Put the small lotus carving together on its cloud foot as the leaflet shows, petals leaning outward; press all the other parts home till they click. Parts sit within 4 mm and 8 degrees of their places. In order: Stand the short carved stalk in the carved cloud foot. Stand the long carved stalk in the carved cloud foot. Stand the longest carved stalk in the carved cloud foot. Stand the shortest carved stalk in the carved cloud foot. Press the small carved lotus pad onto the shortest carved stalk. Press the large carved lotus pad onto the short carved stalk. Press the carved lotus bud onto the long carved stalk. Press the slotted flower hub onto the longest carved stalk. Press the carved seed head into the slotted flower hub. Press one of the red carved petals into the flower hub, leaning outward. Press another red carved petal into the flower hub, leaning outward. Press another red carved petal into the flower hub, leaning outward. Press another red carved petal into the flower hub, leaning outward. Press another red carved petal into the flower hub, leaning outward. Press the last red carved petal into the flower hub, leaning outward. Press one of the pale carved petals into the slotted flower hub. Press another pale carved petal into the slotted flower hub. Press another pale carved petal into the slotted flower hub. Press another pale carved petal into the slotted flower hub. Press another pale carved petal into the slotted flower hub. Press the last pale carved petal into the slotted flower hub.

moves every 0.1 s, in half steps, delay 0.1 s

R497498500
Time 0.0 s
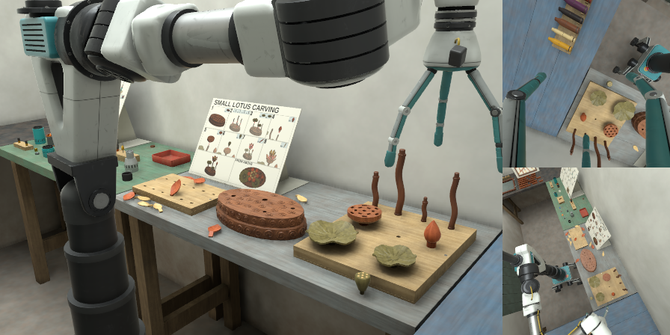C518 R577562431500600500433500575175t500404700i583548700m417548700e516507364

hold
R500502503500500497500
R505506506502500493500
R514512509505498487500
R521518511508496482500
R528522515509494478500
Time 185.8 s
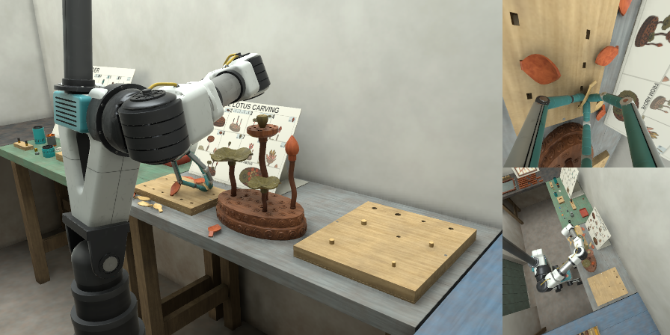C518 R461630589548585521580447529004t500490699i506505698m493505698e495537526

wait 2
R499496499t500507498i499495499m499497500
Rt500502499i499498500m500499500
R496496498t500499500i501500500m499500500
Rt500499500i501501500m499501500
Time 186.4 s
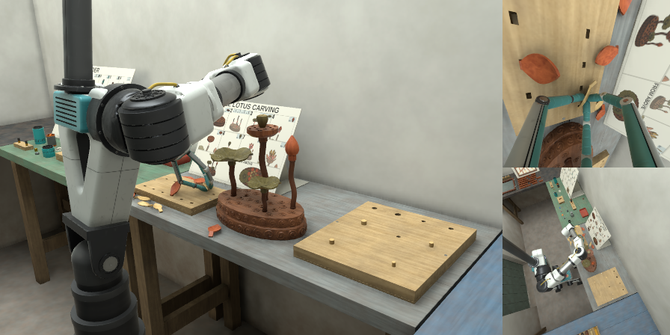C518 R461630589548585521580447529005t500490699i506505698m493505698e495537526

R493498498t500499500i502501500m498501500
R492496497t500498500i503501500m497501500
R490494495t500494500i506502500m494503500
R490490495t500489500i511506501m489506501
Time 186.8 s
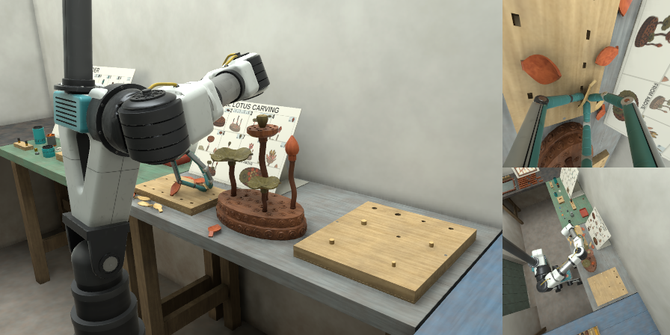C518 R461630589548585521580447529009t500487699i508506698m491506698e495537527

R492482497t500486500i514507501m487507501
R494474497m490505501
R497472497
R506474497499498501500i502501500
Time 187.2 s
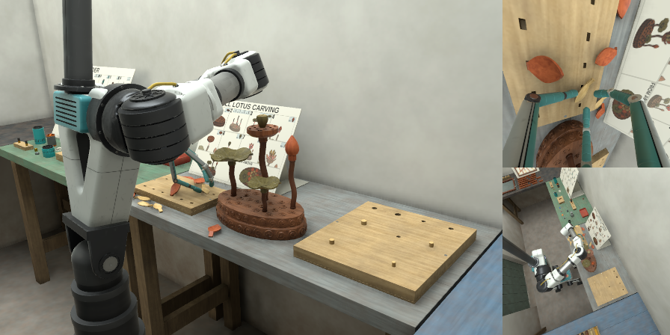C518 R459627589548585521580447529039t500473699i522513699m478513699e494536527

R527478500494494508500
R552480501487490518500m499500500
R589488502478482529500
R617496503470474538500
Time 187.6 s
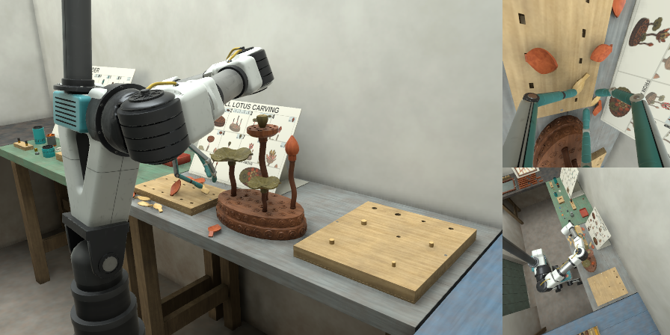C518 R463624588545587520581451533043t500472699i524514699m476514700e499534524

R639508503467470547500
R646516501467466552500
R636522503471468548500
R616524502477472543500
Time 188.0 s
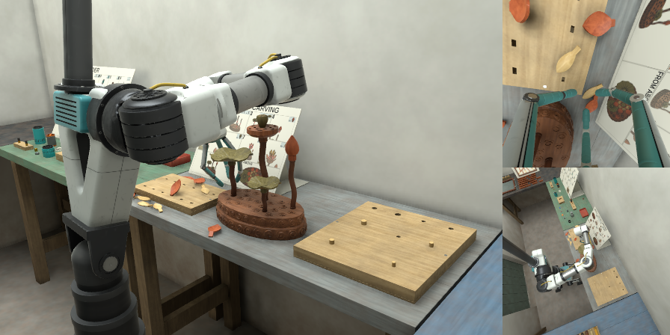C518 R481625588520598508583479552043t500472699i524514699m476514700e519539511

R582522500485480531500
R550518501491486519500
R523512501
hold
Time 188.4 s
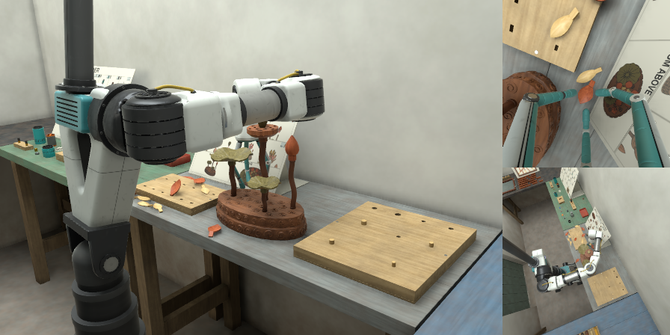C518 R496629588499600498577502563043t500472699i524514699m476514700e526548505

hold
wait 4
R496500501
hold
hold
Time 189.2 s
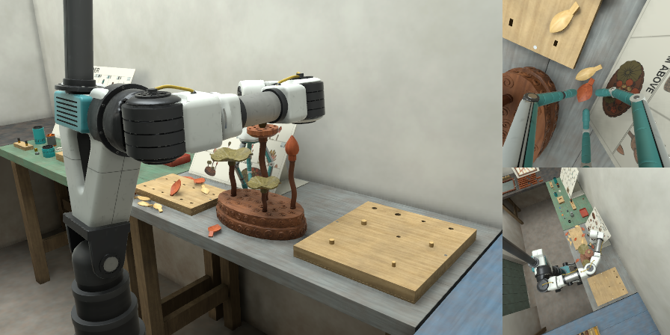C518 R497630588498600498576503565043t500472699i524514699m476514700e526549505

R497508500t500501500i499499500m503499499
R499516501500502500500t500506499i493496499m508495498
R500524500t500501500i499499500m502499500
R500526500t500506499i493496499m507496499
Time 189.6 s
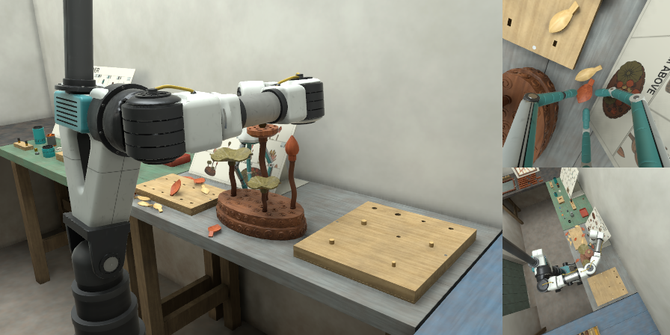C518 R497631588498600498576503565038t500473699i522513699m479512699e526549505

R500526500t500498501i503502501m496502501
R499522499
R497518500m495503501
R497512500
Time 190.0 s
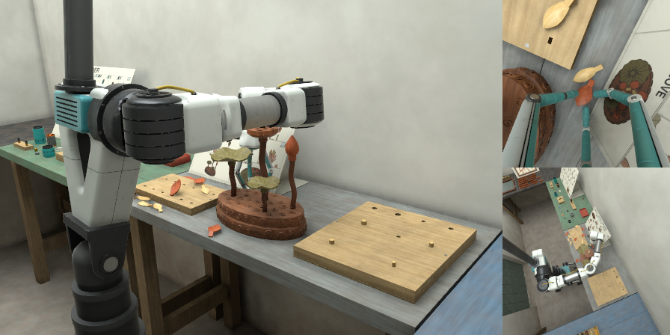C518 R497635588498600498577503564037t500474699i521512699m479512699e525552505

hold
hold
hold
R497500500
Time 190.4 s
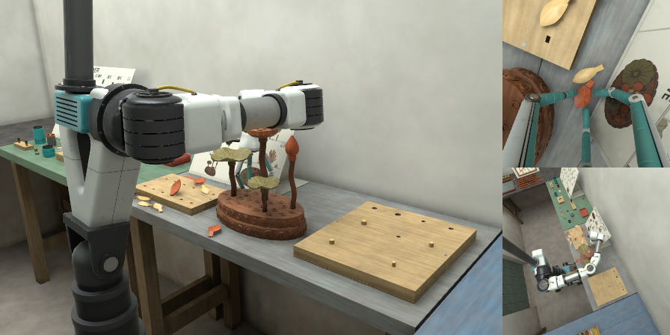C518 R497637588498600498577503564039t500473700i523513700m477513699e525553505

hold
hold
Rt500503500i497498500m502499500
Rt500506500i496497500m504498500
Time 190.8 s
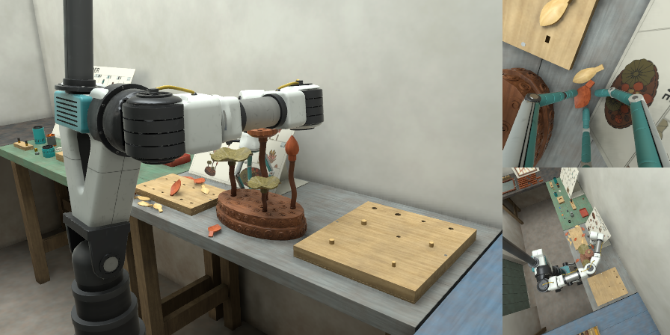C518 R497637588498600498577503564039t500473700i523513700m477513699e525553505

Ri495497500m504498500
Rt500506500i495498500m504498500
Rt500506500i495498500m504498500
Rt500506500i496497500m504498500
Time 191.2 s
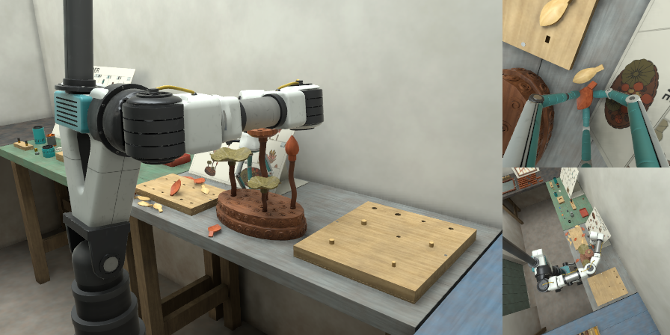C518 R497637588498600498577503564028t500480700i517510700m482511699e525553505

Rt500506500i496497500m504498500
Rt500499500i496497500m504497500
Ri495497500m504497500
Ri501500500m504497500
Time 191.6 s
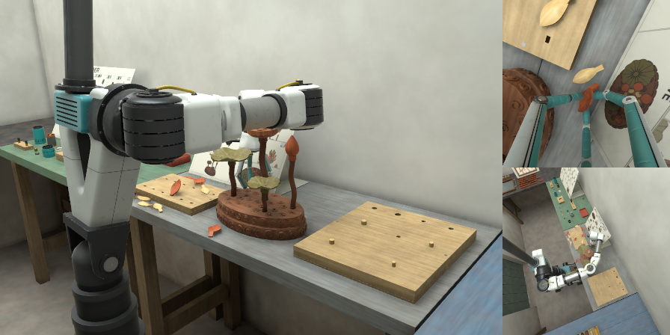C518 R497637588498600498577503564017t500486700i512507700m486508699e525553505

Ri502501500m504498500
Rm504498500
Rm504498500
Rm504497500
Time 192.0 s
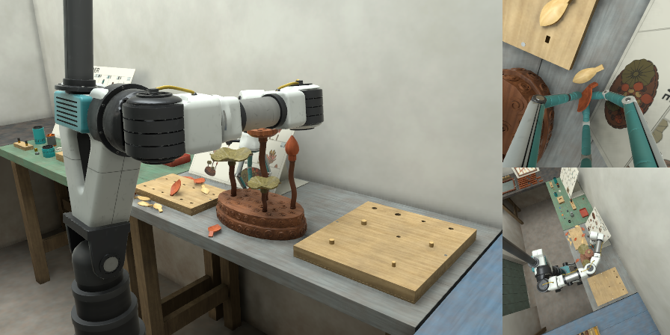C518 R497637588498600498577503564015t500483700i513507700m491505699e525553505

Rm504497500
Rt500501500i499500500m501499500
Rt500506498i493496497m505497497
Rt500510496i488493495m509495495
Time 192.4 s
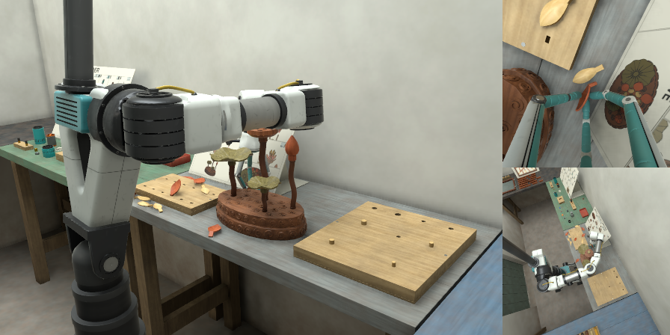C518 R497637588498600498577503564012t500483700i513507700m495503700e525553505

Rt500512496i486492495m512493494
Ri490494496
Rt500508498m510492496
R497498500
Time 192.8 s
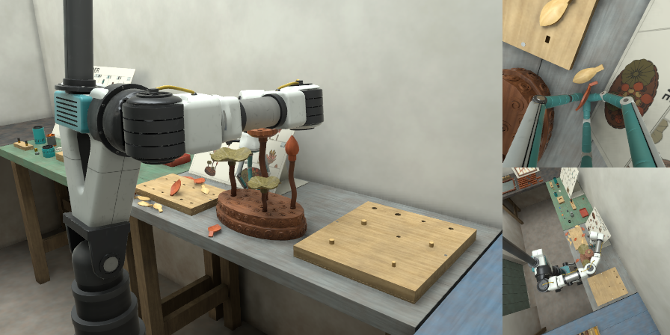C518 R497637588498600498577503564003t500487698i507504698m498503698e525553505

R497490500
R497482500t500509497
R497474500
R497468500
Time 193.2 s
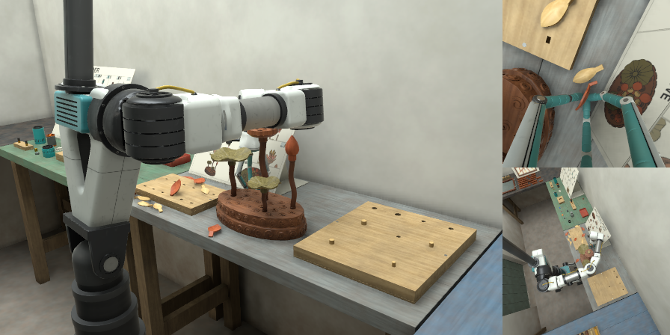C518 R497636588498600498577503564003t500487699i507503698m498502698e525552505

R497466500
R497468500
R499478499
hold
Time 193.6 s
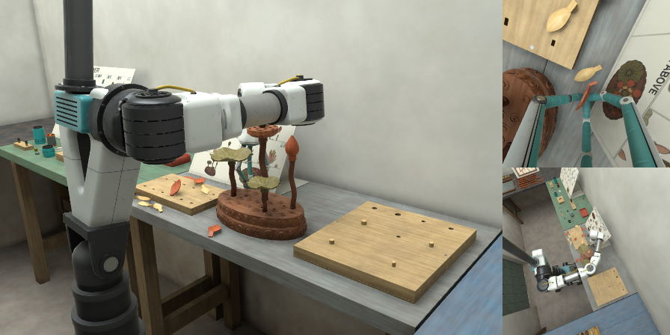C518 R497631588498600498577503564003t500487698i507503698m498502698e526550505

R497494500
hold
hold
hold
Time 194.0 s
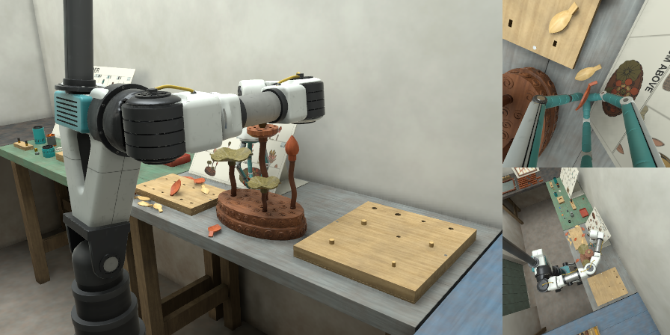C518 R497630588498600498577503564003t500487698i507503698m498502698e526549505

R506488497501502499500
R516472494502506496500
R540446487499516490500
R564424481498526483500
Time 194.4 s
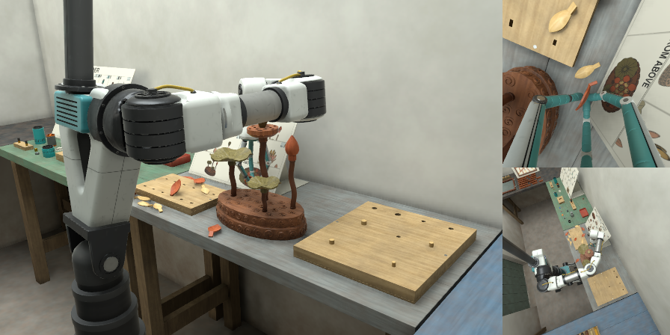C518 R499627588499600498578502563003t500487698i507503698m498502698e526548504

R592410475498536477500
R610410469501542472500
R622432464503546470500m509492495
R630460461504548466500
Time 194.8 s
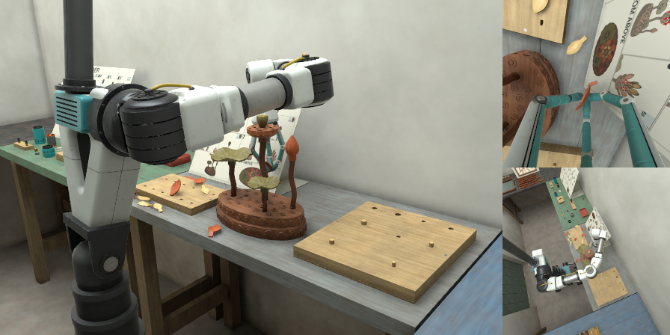C518 R515614584511599497588491546003t500487698i507503698m498502698e529538500

R635500460506550465500
R637532460507550463500
R637558460510550464500
R637570460513548464500
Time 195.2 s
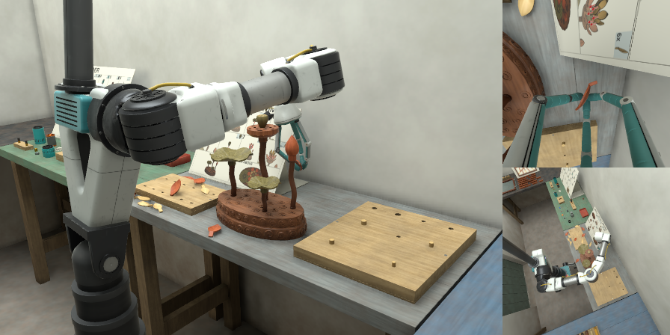C518 R538614577528596495594473519003t500487698i507503698m498502698e533533494

R635578460516546464500
R627582464518544464500
R609580467518536470500
R586574475515528475500
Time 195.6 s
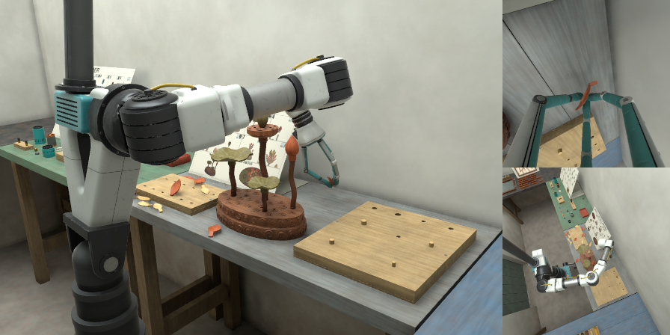C518 R562626570545589493589454492003t500487698i507503698m498502698e537538490

R553556484509518483500
R527538491
hold
hold
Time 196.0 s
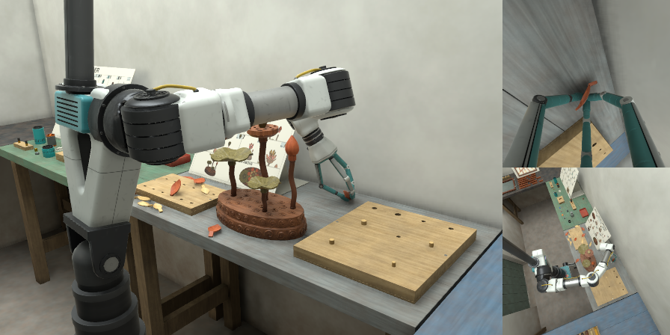C518 R571635568552585492583448480003t500487698i507503698m498502698e538543489

hold
R497500500m508491495
hold
hold
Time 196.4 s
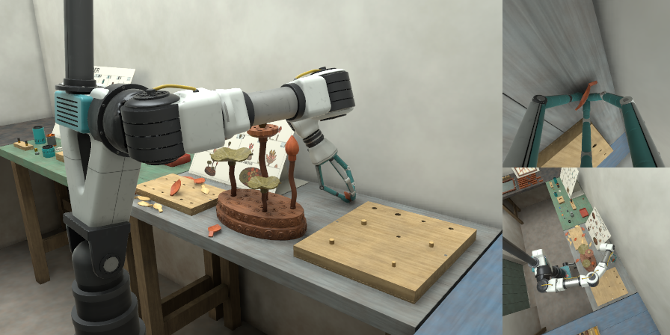C518 R572636568552585492583447480003t500487699i507503697m498502698e538544489

Rt500504499i495498499m504496498
R496496501t500501500i500500501m501500500
Rt500499500i501500500m499500500
R493494501t500498500i502500500m499501500
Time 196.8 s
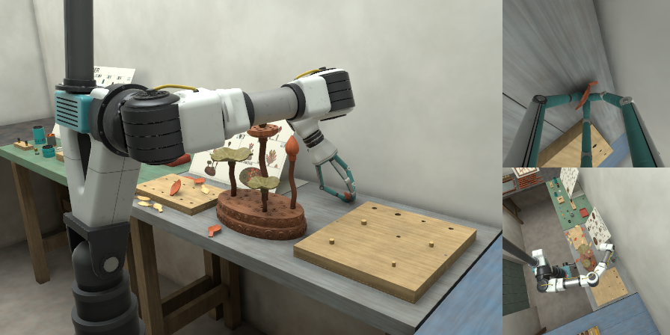C518 R572636568552585492583447480005t500486699i508504698m497503699e538544489

R489496502i502501499m498501499
R483496502t500498500i502501500m498501500
R481494504t500491500i508505501m488506501
R480488505t500486500i513508501m481510501
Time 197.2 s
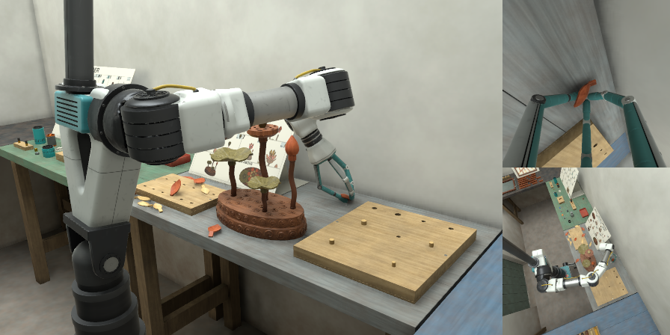C518 R570636568552585492583447480010t500483699i510505698m495504698e537544489

R484480504t500486500i514509501m481510501
R489474502t500490501i510506501
R494472500503502500500
R497472500504506502500t500501500
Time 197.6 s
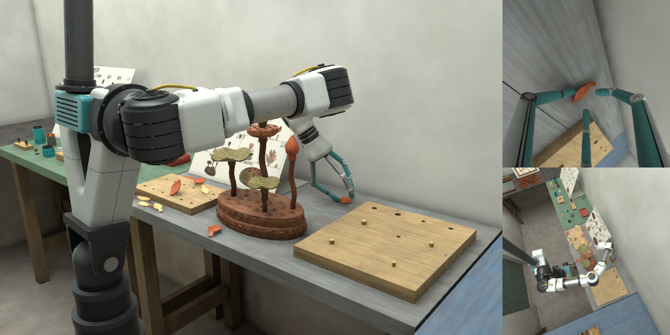C518 R568633569552585492583447480048t500467699i525514699m475514699e537542490

R499474499513518505500t500503500i501501500
R500476500521532508500
R501480501532550514500
R503486500542564519500
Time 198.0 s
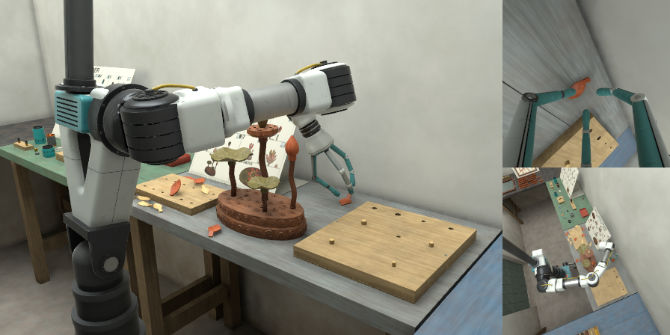C518 R568629569549587494581452467048t500469700i526515700m474515699e538541488

R503492500544576522500
R504494499544580524500
R504494502540584526500
R504496502539584527500
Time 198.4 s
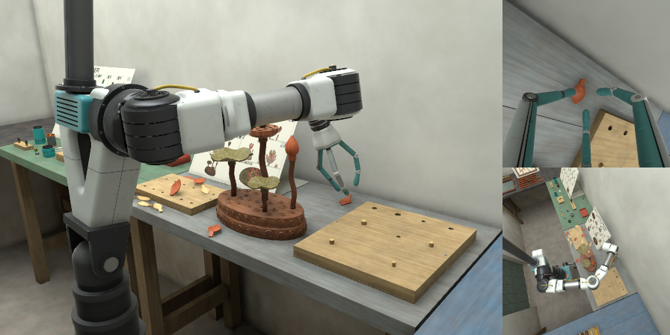C518 R568628569536593498563474427048t500469700i527515700m474515699e541543483

R503498503534586528500
R504498502531588528500
R503498500527588529500
R503498500524588529500
